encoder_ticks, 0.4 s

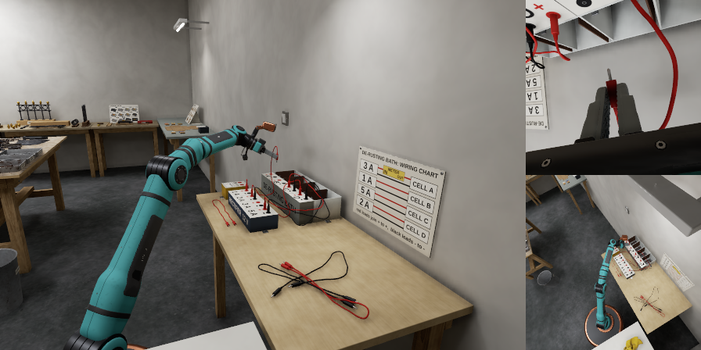R joints -35 35 54 -60 71 72, 984 433 247, 75 -47 -47, 48 87 -11, 10. Camera 77 -890 619, 51 81 -28, 85 -53 1
1645,2444,2662,1366,2856,2862,10

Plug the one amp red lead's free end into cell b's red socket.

1645,2474,2709,1314,2807,3011,0
